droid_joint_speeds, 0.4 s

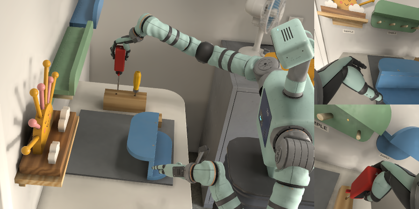R joints 67 53 -24 71 78 -101 75, 656 -358 262, 9 17 -98, 91 -42 1, 32, tips -8 17 101, 19 58 105, 5 65 106. L joints 7 34 -12 140 51 -78 100, 413 137 137, 24 -75 -62, -95 -30 0, 53, tips 13 5 105, 13 -83 106, 5 -37 63. Torso joints 283. Base. Camera 479 1256 1174, 0 -82 -57, -99 -7 11

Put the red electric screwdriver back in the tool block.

[-0.02, 0.00, 0.01, -0.06, -0.03, 0.08, -0.08, 0.80, 0.000, 0.000, 0.000, 0.000, 0.000, 0.000, 0.000, 0.000, 0.000, 0.00, 0.03, 0.04, 0.01, 0.04, -0.01, 0.02, 0.35, 0.000, 0.000, 0.000, 0.000, 0.000, 0.000, 0.000, 0.000, 0.000, 0.000, 0.000, 0.000, 0.000]
